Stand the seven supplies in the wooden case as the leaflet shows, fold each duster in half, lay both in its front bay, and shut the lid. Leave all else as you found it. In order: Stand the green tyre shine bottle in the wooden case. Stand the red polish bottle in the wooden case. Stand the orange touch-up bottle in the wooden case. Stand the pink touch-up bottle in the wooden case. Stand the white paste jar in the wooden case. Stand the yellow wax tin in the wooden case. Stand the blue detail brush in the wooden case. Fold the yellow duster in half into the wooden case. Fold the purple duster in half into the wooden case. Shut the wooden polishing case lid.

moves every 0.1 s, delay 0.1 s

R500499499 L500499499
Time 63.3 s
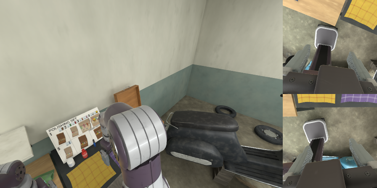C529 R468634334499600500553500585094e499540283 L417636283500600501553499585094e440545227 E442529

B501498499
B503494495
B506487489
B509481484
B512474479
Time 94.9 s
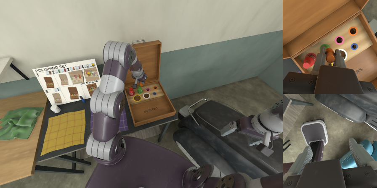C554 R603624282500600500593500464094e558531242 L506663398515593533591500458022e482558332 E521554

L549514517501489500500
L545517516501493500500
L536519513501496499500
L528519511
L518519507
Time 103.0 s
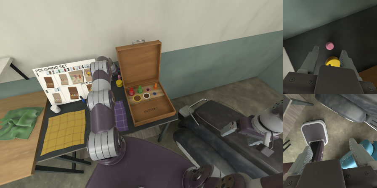C554 R603624282500600501593500464094e559531242 L450681435511590542597500475054e454597351 E521554

L503520509
L502512506
hold
hold
hold
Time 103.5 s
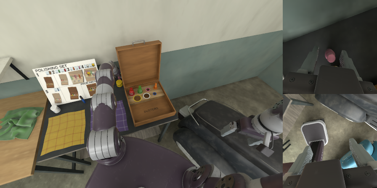C554 R603624282500600501593500464094e559531242 L451689438511590542597500475054e455606352 E521554

L500499499500499500463
hold
L501499499500500500500
hold
L497493497
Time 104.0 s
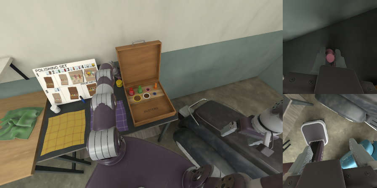C554 R603624282500600500593500464094e559531242 L451689438511590542597500476023e455606352 E521554

L490483494500500500494
L484471486
L482463477
L489462467
L501467457
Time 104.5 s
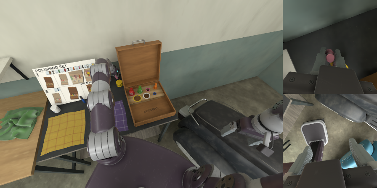C554 R603624282500600500593500464094e559531242 L445679433510590543597500476022e451592349 E521554

L510474450498500500500
L514477447496500500500
L518479447495499499500
L522480449494497499500
L530482456494496500500
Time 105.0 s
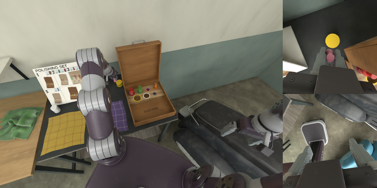C554 R603624282500600500593500464094e559531242 L449665410510591541597500477022e454565337 E521554

L541484466495496500500
L549488478496496501500
L554492489498495501500
L556494498499495501500
L556496503500495501500
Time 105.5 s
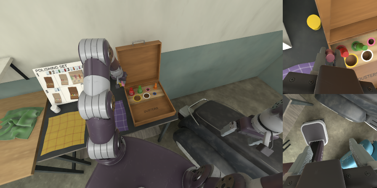C554 R603624282500600500593500464094e559531242 L470658395506593536599500485022e467553328 E521554

L556498506502495501500
L556501508503495500500
L554508508504495500500
L551516508506496499500
Re500501500 L546525507506497498500e530523511
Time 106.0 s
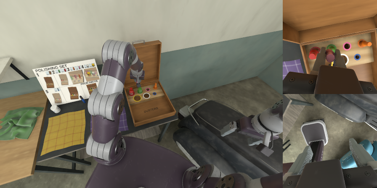C554 R603624282500600500593500464094e558531242 L498659398500592538600502494022e484556330 E521554

L538532506504498498500
L527534505
L516530503
L507520501501500499500
L501509499
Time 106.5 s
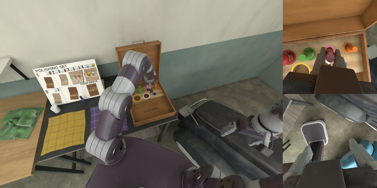C554 R602624282500600501593500464094e558532242 L516676401500590543600501497022e497572335 E521554

L499501499
hold
hold
hold
hold
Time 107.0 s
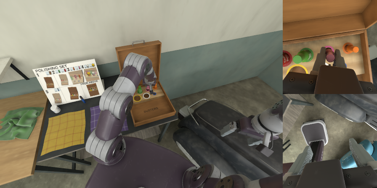C554 R602624282500600501593500464094e558532242 L517677401501590544600500498022e497572336 E521554

L498499499
hold
hold
hold
L500502500
L500506500
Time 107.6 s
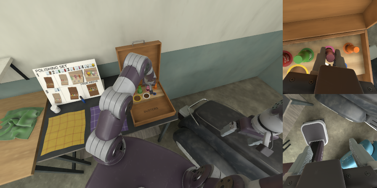C554 R602624282500600501593500464094e558532242 L516678402501590544600500498022e497572336 E521554

L499508500
L499509499
L499509499
L500509499
hold
